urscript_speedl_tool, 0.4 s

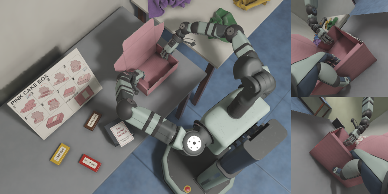R 156 1555 883, -18 97 -17, -72 -24 -65, 4, tips 13 33 103, 19 48 104, 3 50 102, -10 51 100. L -8 1542 720, 3 100 2, -64 3 -77, 45, tips 13 -13 105, 18 -69 105, 4 -71 105, -10 -70 102. Base. Camera 1585, 2 93 38, 100 -2 0

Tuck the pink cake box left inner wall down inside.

speedl(in_tool([0.000, -0.001, 0.000, 0.00, 0.00, 0.00]), a=5) # right
rq_move(255) # right
set_thumb([0.000, 0.000, 0.000]) # right
set_index([0.000, 0.000, 0.000]) # right
set_middle([0.000, 0.000, 0.000]) # right
set_ring([0.000, 0.000, 0.000]) # right
speedl(in_tool([-0.001, 0.014, 0.009, 0.05, 0.00, 0.00]), a=5) # left
rq_move(153) # left
set_thumb([-0.001, -0.009, -0.003]) # left
set_index([0.000, 0.008, -0.002]) # left
set_middle([0.000, 0.008, -0.002]) # left
set_ring([0.000, 0.001, 0.000]) # left
set_base([0.000, 0.000, 0.000])
